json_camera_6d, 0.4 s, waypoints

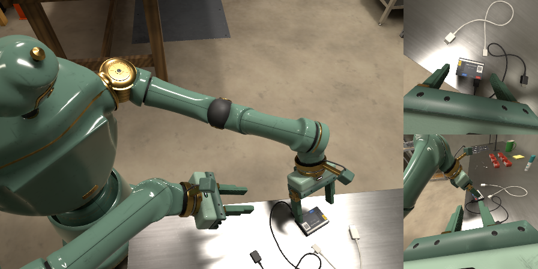R 95 146 637, 90 11 42, 21 74 -64, 36. L 288 187 730, 24 87 43, -88 38 -29, 93. Camera 765, -1 -59 -80
{"right": {"position": [0.095, 0.146, 0.637], "rotation": [0.377, -0.668, -0.641, 0.212, 0.736, -0.642], "gripper": 0.036}, "left": {"position": [0.288, 0.187, 0.730], "rotation": [0.417, 0.312, -0.854, -0.877, 0.383, -0.289], "gripper": 0.093}}

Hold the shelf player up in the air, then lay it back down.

{"right": {"position": [0.095, 0.147, 0.637], "rotation": [0.377, -0.668, -0.641, 0.213, 0.736, -0.642], "gripper": 0.036}, "left": {"position": [0.297, 0.233, 0.759], "rotation": [0.449, 0.460, -0.766, -0.879, 0.382, -0.285], "gripper": 0.093}}
